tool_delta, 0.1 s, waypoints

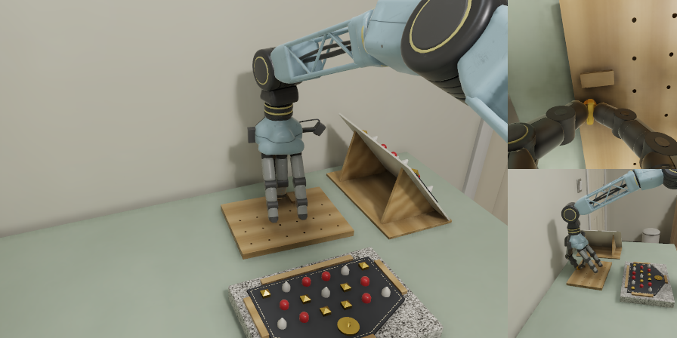R 51 597 908, 1 100 -4, 15 -4 -99, 4, tips 0 -17 175, 30 111 168, 0 10 178, -30 112 167. Camera 640, 0 52 86, 100 0 0

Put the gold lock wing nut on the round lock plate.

R500502483501500499496t500506497i500489506m500489495r500493505
